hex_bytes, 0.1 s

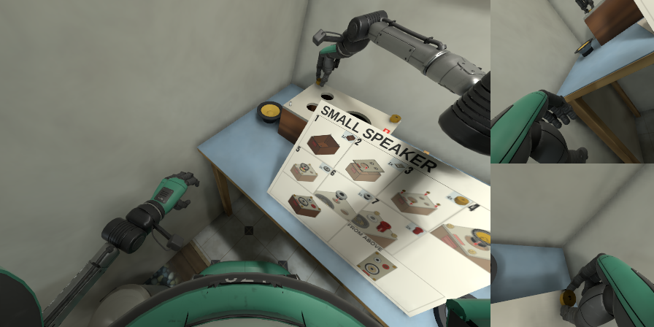R 265 375 615, 1 100 0, -8 0 100, 11, tips 13 27 125, 16 61 126, 6 44 69, -10 41 62, -22 41 56. L -176 533 247, 15 91 39, -35 41 -84, 46, tips 15 -17 124, 21 -77 125, 4 -77 125, -13 -77 121, -27 -79 109. Base. Head 0 50. Camera 527, -1 83 56, 100 1 0

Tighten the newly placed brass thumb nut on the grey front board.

800800800800800800DC28017E28017FE82C80080080080080080080080080080080080080080080080085C800800800800800800800800800800800800800800800800800800800800
